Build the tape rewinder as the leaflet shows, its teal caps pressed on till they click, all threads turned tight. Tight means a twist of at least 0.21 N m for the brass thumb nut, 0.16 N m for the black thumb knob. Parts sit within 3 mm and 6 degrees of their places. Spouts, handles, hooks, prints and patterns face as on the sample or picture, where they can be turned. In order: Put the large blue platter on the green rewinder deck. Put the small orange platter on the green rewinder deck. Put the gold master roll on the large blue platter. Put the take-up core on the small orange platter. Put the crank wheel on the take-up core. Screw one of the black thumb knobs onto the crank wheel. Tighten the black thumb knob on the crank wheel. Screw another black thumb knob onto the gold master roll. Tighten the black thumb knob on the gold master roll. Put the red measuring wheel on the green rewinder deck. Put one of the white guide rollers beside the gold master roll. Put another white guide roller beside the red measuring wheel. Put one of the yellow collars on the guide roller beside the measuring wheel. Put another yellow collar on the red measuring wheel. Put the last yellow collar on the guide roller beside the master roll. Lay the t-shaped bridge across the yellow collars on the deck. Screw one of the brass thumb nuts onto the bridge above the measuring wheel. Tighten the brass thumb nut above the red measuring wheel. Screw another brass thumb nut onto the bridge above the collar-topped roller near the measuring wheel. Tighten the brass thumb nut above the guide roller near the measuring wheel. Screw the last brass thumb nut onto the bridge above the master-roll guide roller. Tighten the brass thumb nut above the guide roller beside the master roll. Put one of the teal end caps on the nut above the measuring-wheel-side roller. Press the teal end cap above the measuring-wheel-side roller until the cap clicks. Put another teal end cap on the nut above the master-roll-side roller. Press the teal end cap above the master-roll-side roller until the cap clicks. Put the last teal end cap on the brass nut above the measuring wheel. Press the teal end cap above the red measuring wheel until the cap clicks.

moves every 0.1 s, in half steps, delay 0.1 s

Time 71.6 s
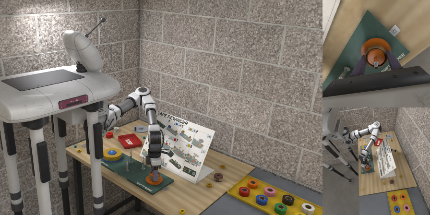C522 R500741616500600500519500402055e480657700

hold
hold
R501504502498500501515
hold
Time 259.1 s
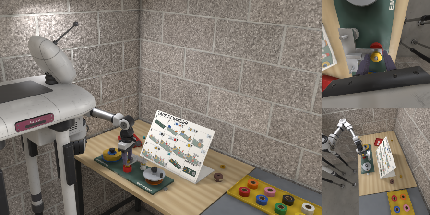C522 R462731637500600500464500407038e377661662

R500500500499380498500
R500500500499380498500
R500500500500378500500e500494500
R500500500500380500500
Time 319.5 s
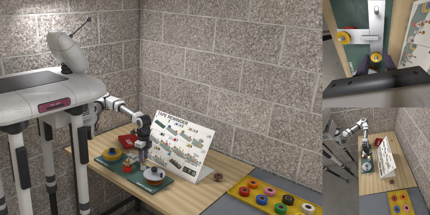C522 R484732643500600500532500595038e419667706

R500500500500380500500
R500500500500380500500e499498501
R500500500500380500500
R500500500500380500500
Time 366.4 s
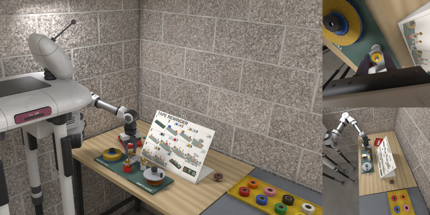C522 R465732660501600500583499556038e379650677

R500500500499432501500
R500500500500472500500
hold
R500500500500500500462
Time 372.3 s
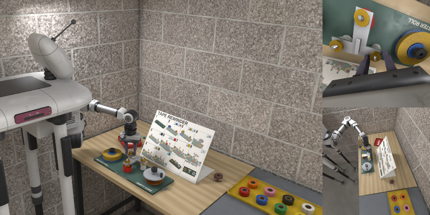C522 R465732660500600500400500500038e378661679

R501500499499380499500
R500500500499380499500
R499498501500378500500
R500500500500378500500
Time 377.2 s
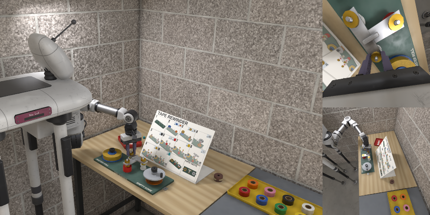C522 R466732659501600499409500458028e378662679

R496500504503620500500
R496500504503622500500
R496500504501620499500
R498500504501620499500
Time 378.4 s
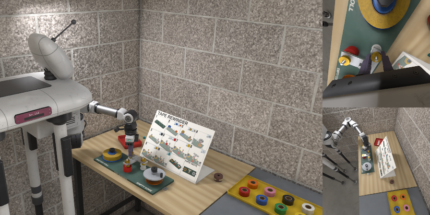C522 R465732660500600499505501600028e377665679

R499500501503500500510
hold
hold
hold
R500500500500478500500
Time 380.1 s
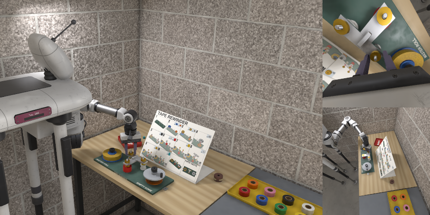C522 R465732660500600500407500463038e378661679

R500500500500380500500e500496500
R500500500500388500500
R500500500499400499500
R500500500499430499500
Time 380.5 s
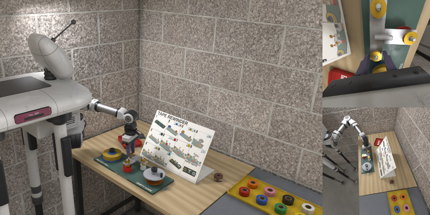C522 R465732660500600500471500404038e378659679

R500500500500464500500
hold
hold
R500500500500502500462
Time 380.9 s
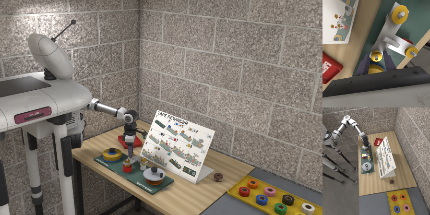C522 R465732660500600500495500400038e378659679

hold
hold
hold
hold
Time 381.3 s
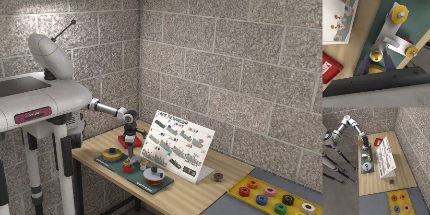C522 R465732660500600500494500400030e378659679

hold
R499500501500518500500
R499500501500550500500
R499500501500582500500
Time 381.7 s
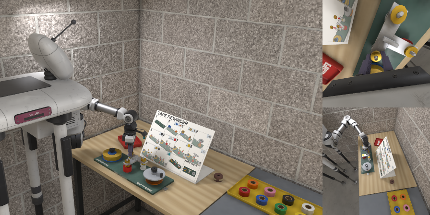C522 R465732660500600500487500401028e378659679

R500500500500606500500
R500500500500616500500
R500500500501620499500
R499500499501622499500
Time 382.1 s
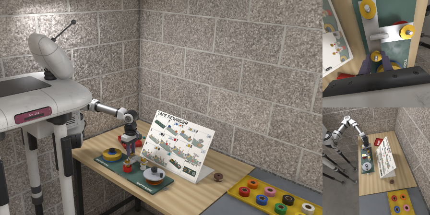C522 R465732660500600500432500427028e378661679

R497500500501622499500
R497500500503622500500
R497500500503620500500
R496500498500620500500e496516501
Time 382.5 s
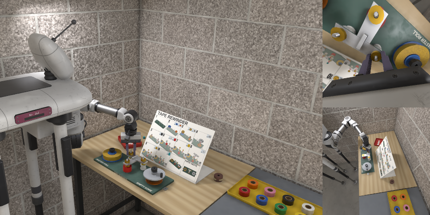C522 R465732660500600500400500502028e378662679

R496500498500620500500
R496500498501604501500
R494500500501572501500
R494500500501542501500
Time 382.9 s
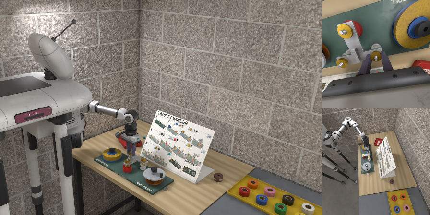C522 R466732660501600500436501576028e378664679

R494500500501524501500
R494500500500514500500
hold
hold
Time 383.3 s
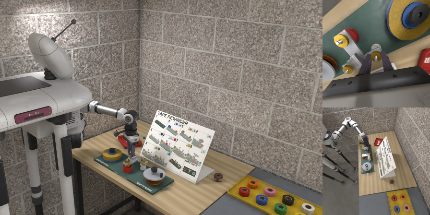C522 R466732660501600500447501585028e378664679

R494500500500502503514
hold
hold
hold
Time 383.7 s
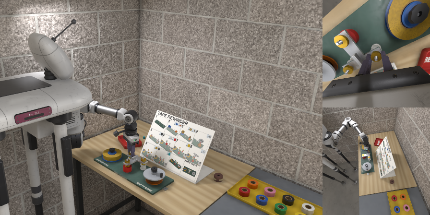C522 R466732660501600500448501585028e378664679

R499498501500502500500
hold
hold
hold
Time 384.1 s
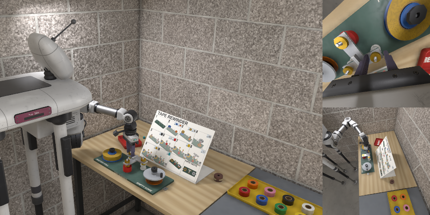C522 R465732660501600500448500586042e377664679

R500484500
R500466500500498500496
R499452501500490500500
R500450506500476500500
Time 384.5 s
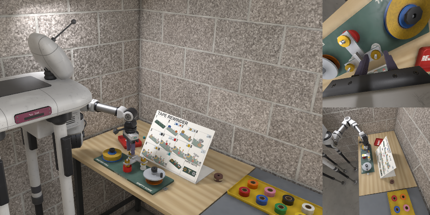C522 R465728660501600500448500585042e377663679

R499456517500446500500
R497466527500416500500
R494476535500398500500
R493484538501394499500
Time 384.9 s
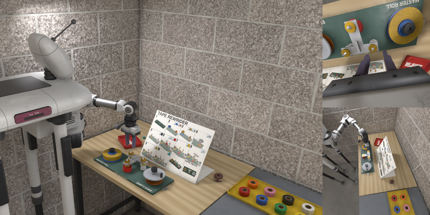C522 R464719665500600501412500548038e375655677

R491490538504392499500
R491494538504392499500
R491496538506392500500
R492498536507392502500
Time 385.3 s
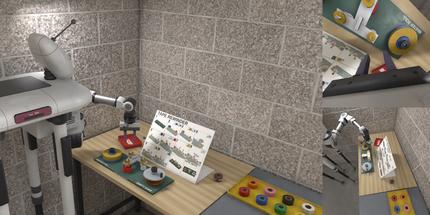C522 R463718672499600504403500476038e374650675

R492498536507392505500
R494500535507392505500
R494502535505392506500
R497504532505392509500e524506509
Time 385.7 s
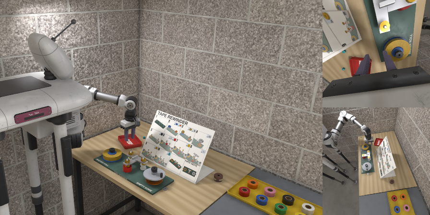C522 R461718679492600505445500416038e377644675

R498504531504392510500e525520513
R501506528501392510500
R504508529498392510500
R507508526498392510500
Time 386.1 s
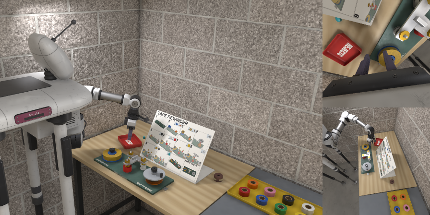C522 R461719685484599496517499401038e383646677

R511508525495392510500
R514510522494392508500
R520512522493392507500
R523512523493392507500
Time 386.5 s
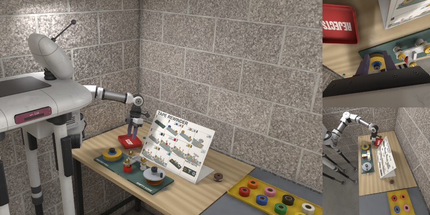C522 R464721690486597480580499439038e387647678

R527512521490392504500
R530514522490392501500
R532516525492392499500
R534516526492394499500
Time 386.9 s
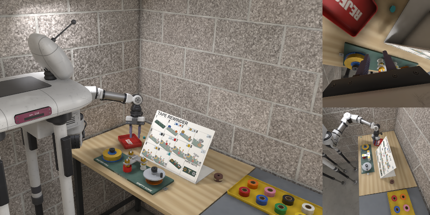C522 R469723694501595470600499501038e387649678

R537518526493396498500
R541520531495402497500
R551534540497430497500
R562550549499460499500
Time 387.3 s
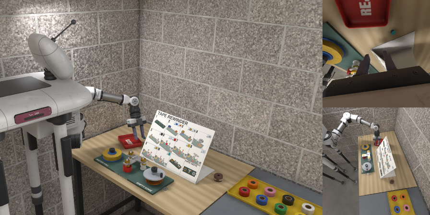C522 R478728701524594475574500568038e386649678

R562564549
R550566544
R529550530
R514532519
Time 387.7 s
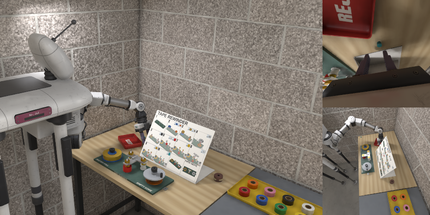C522 R488739709525594476569500572038e396657681

R504516510
R501508504
hold
hold
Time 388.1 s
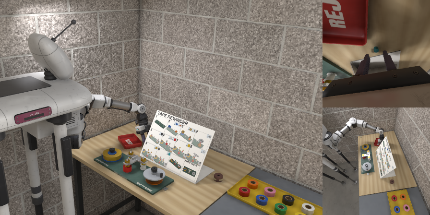C522 R489742711525594476569500572038e399661682

R500500500
R500500500500498500500
hold
hold
R501514501
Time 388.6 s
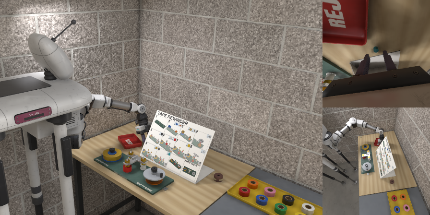C522 R489742711525594476569500573038e399661682

R501526501
R501530501
R500522500500500500462
R500512500
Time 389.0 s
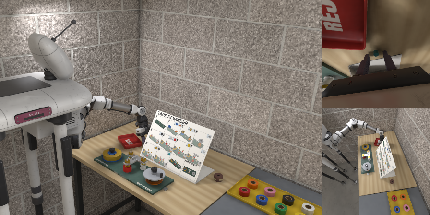C522 R489747711525594476569500573038e400664682

R500506500
hold
R500502500
hold
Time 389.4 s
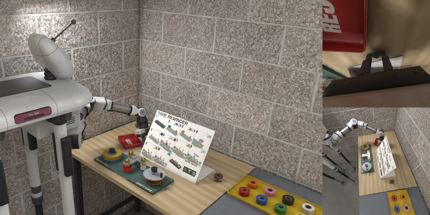C522 R489748711525594476569500573021e400664682

hold
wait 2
R497488500
R493474498
R475454493
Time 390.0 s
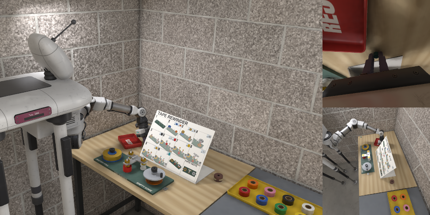C522 R489747711525594476569500573014e399663682

R459442483
R447428470
R448424453500502500500
R459428435500508500500
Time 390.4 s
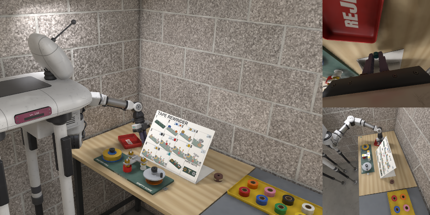C522 R482737708526594477568499573014e391655680

R472436420499516501500
R489446406499528501500e471466483
R499456397499536501500e479496494
R509468393499544501500e494510502
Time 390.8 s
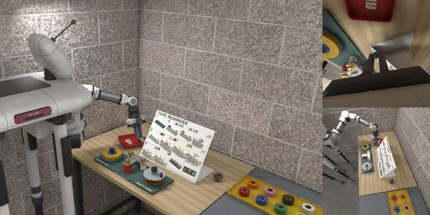C522 R476722690522594474578499563014e381644676

R515476393499546501500
R519484392500548500500
R522488392500548500500
R525494392499548499500
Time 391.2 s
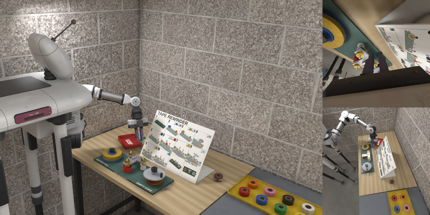C522 R478718672514594469592500540014e383644676

R525498395497544500500
R520504405499538501500
R513506419500530500500
R508506442500520500500
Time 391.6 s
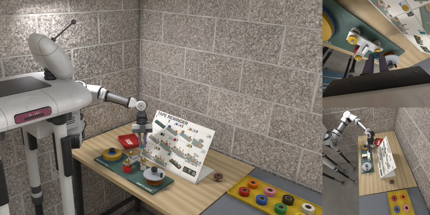C522 R483717651504594466600500510014e393644678

R502504466500510500500
R500502484500504500500
R500502494
hold
